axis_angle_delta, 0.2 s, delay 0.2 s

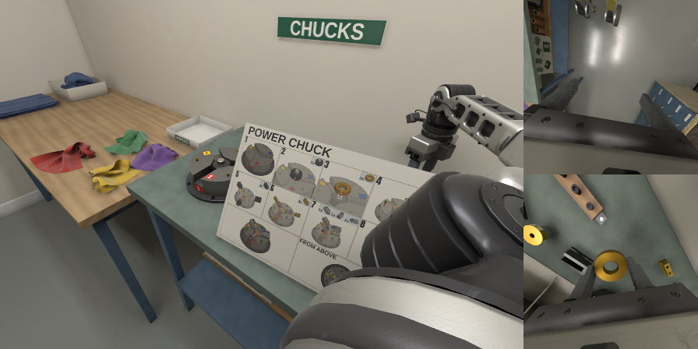R 79 -738 980, 0 0 -100, -47 -88 0, 56. L 357 188 1308, 0 0 -100, 0 100 0, 110. Base. Head -53 36. Camera 93 -70 1360, 49 -65 -58, -79 -61 0

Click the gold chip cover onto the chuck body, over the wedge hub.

right position: 7.8 1.4 3.6; rotation: 0.00 -0.03 1.00 0.9; gripper: 4.5
left position: 0.0 0.0 -0.1
head: 0.1 0.0
